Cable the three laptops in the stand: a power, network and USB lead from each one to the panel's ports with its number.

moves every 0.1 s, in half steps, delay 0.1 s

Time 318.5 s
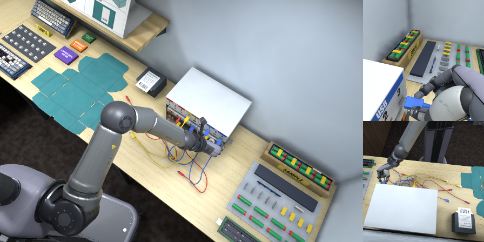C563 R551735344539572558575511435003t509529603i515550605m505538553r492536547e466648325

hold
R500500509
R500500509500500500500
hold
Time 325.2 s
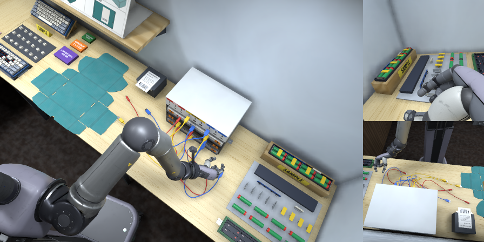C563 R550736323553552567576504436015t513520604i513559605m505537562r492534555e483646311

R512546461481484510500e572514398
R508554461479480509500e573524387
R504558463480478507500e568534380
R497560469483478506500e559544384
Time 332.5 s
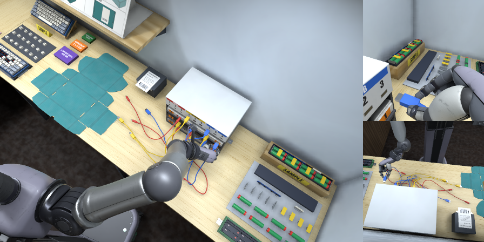C563 R546734338540571557582500442005t513527604i514551606m505538552r492537546e497645282

hold
hold
R499500502
hold
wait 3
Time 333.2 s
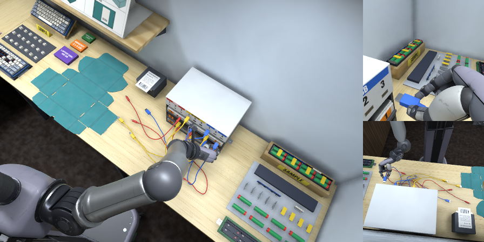C563 R546734338540571557582500442005t513527604i514551606m505538552r492537546e497645283

R504502509503504504500
R509506516504506505500
R510508519504506505500
R508504518503504504500
R508502514
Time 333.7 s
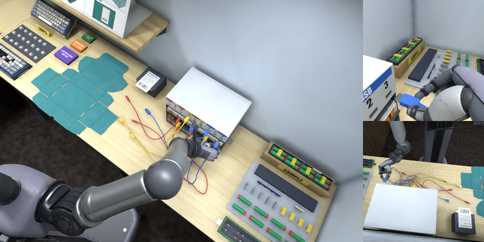C563 R547734339540571557580503441005t513527604i514551606m505538552r492537546e497646284

R507498513
hold
R502498505
hold
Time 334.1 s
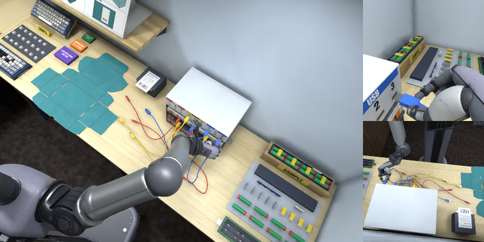C563 R549735342540571557580504439005t513527604i514551606m505538552r492537546e498647286

hold
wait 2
R500498500t502509498i501491497
Rt502508498
R499498502i501492498r500499501
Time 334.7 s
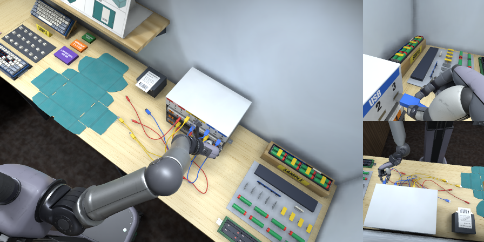C563 R549735342540571557580504440005t513527604i513551606m505538552r492537546e498647286

R501498503m500500501
Rt501508498i501493498
R501498503t501507498
R500498504r500500501
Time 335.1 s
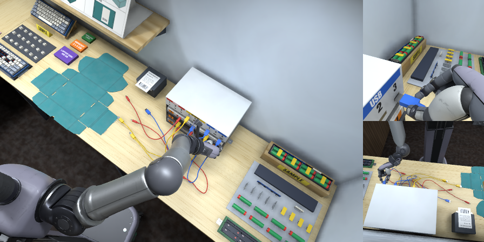C563 R550735343540571557580504440005t514527604i513551606m505538553r492536547e498648286

R500498504
R500498504
Rt501508498m500499501
R501498503t501509497i501491497
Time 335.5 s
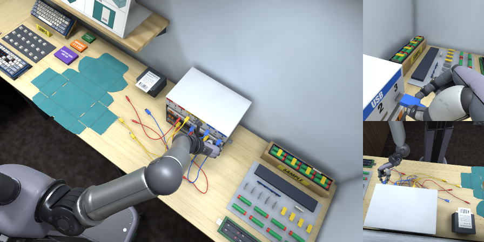C563 R550735343540571557580504439005t513527604i513551606m505538553r492536548e498648287

Rt502511497i502489497m500500499r500500499
Rt502512496i502488496m500501499
Rt502513496i502486495
Rt502514495i502485494
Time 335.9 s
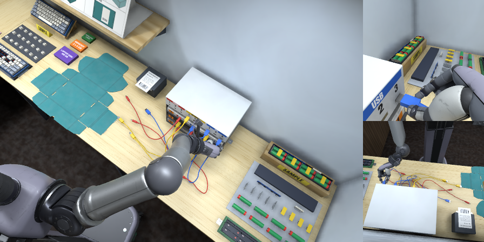C563 R550735343540571557580504440004t513527604i513551606m505537553r492536548e498648287

Rt503515495i503484494
R496498503i503484494
hold
hold
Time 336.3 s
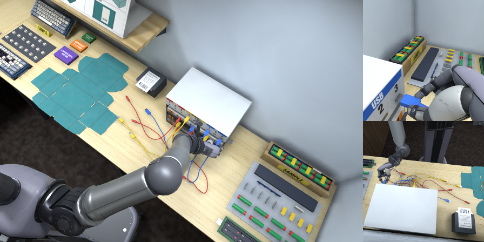C563 R550735343540571557579504439004t513528604i514551606m506538553r492536547e498648287

hold
R498496504
hold
R500498504
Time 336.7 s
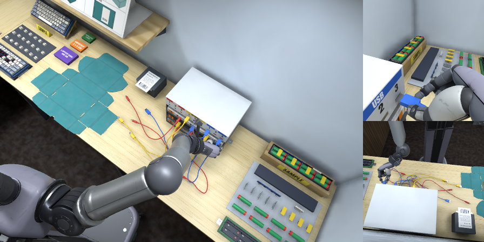C563 R550735343540571557579504439004t514528604i514551606m506538553r492536547e497648287

R500498504e505506496
hold
hold
hold
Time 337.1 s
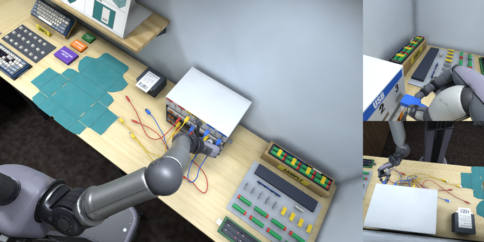C563 R550735343540571557579504439004t514528604i514551606m506538553r492536547e498648286

R500500504511500492500t503518493i503481492
R500502504522502485500t503525489i504475488
R498506504531502481500
R499504506535504478500t504525489i502474487
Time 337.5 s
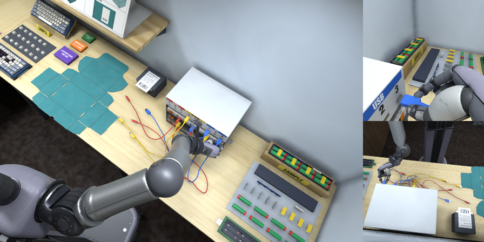C563 R550735343543567560579504439003t513528604i516551606m506538553r492536547e499649285

R496504507536504476500
R498504508533506477500
R500502509525506484500t504525489i505473487
R502502513516506493500
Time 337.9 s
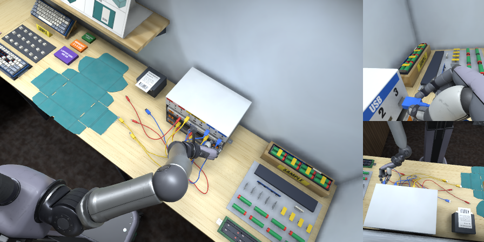C563 R550735344552549570578506438003t512528604i513551606m506538553r492536547e502655284

hold
hold
hold
hold
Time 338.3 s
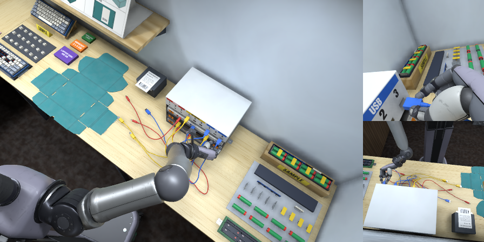C563 R550735344555543571577508436003t510529604i513551606m506538553r492536547e503658285

R503496511502502501500t507533483i507465480
R502496513504504502500t508534481i508464477
R503496515504504505500t508535481i508463477
R502496517504504505500
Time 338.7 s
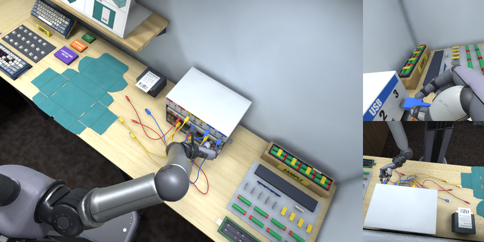C563 R550735344556543571576508435002t508529603i513550606m506538553r492536547e503658285

R502496517504504505500
R503498520504506502500
R505498521504506502500
R505498523
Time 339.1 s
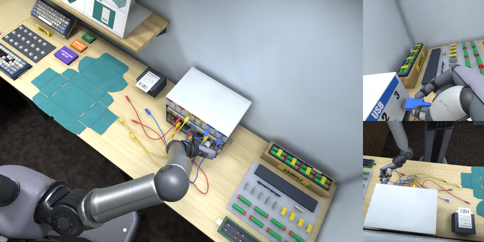C563 R550735344557543570573512433001t506530603i513551606m506538553r492536547e502658285

R505498523502504501500
R505500523
R506500522502502501500
hold
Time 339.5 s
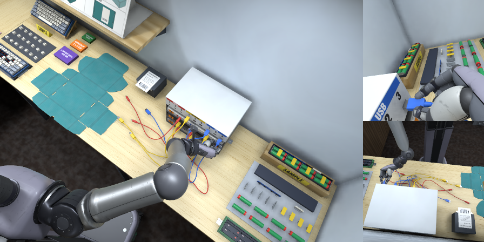C563 R551735345559543568571513430000t505532602i513551606m506538553r492536547e502658287

Ri508462476
hold
hold
R504500518504498505500t513533481i508461475
